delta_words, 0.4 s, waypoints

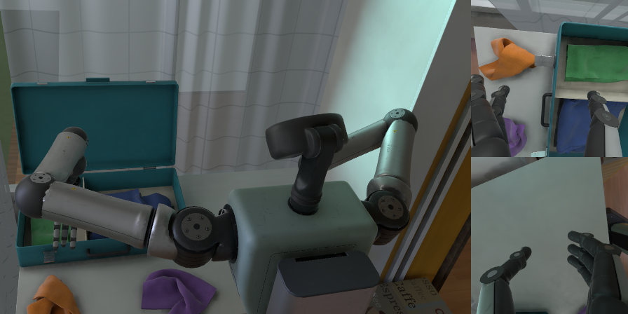R 388 1156 1190, 16 97 15, 10 14 -99, 59, tips 0 -39 145, 23 38 147, 0 38 146, -23 38 147. L -381 1120 1090, -16 99 -3, -26 -1 96, 126, tips 0 74 145, 23 -100 131, 0 -74 147, -23 -101 130. Base. Camera 1320, 8 59 80, 99 -13 0

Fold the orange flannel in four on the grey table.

R right 0 open 1t500500500i500500500m500501500r500501500 L right 3 down 2 near 10 tipaway 1 ccw 5 tipright 1 close 13t500490500i500497498m500511500r500498499 B500500500
